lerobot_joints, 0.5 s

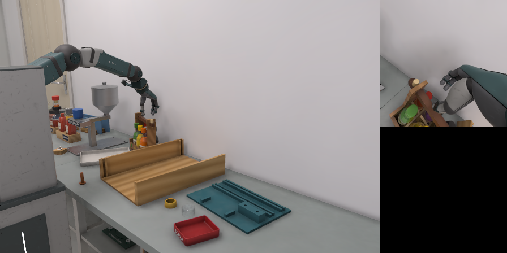R joints 77 58 52 35 13, 248 -740 195, 13 6 -99, 4 -100 -5, 42, tips 15 20 124, 24 81 126, 6 74 125. Torso joints 642. Base. Camera -1056 205 555, 70 -67 -26, -69 -72 0
{"j1.pos": 77.4, "j2.pos": 58.2, "j3.pos": 52.0, "j4.pos": 35.1, "j5.pos": 12.9, "grip.pos": 44, "thumb_x.pos": 14.9, "thumb_y.pos": 20.0, "thumb_z.pos": 124.3, "index_x.pos": 23.6, "index_y.pos": 80.6, "index_z.pos": 125.5, "middle_x.pos": 6.0, "middle_y.pos": 74.3, "middle_z.pos": 125.4, "t1.pos": 641.7, "forward.pos": 0.0, "left.pos": 0.0, "turn_left.pos": 0.0}

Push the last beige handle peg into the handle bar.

{"j1.pos": 79.3, "j2.pos": 67.2, "j3.pos": 34.1, "j4.pos": 51.0, "j5.pos": 29.3, "grip.pos": 35, "thumb_x.pos": 15.1, "thumb_y.pos": 25.2, "thumb_z.pos": 123.2, "index_x.pos": 23.6, "index_y.pos": 71.8, "index_z.pos": 124.8, "middle_x.pos": 6.0, "middle_y.pos": 69.4, "middle_z.pos": 124.3, "t1.pos": 641.7, "forward.pos": 0.0, "left.pos": 0.0, "turn_left.pos": 0.0}
